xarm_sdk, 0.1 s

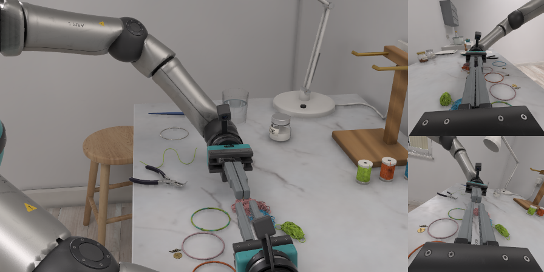R 456 -44 73, -1 100 0, 100 0 9, 10. L 456 -3 82, 0 -100 1, -100 0 1, 0. Camera 309 -677 510, 11 90 -43, 99 -12 0
right.set_servo_cartesian([455.9, -44.4, 72.8, 87.7, -84.8, -177.4])
right.set_gripper_position(110)
left.set_servo_cartesian([455.6, -3.0, 81.5, 41.7, -89.5, 48.3])
left.set_gripper_position(3)

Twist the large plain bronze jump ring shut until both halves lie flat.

right.set_servo_cartesian([455.2, -48.4, 72.8, 91.6, -86.3, -181.8])
left.set_servo_cartesian([458.2, -4.5, 81.8, 120.4, -88.6, -29.4])
left.set_gripper_position(6)
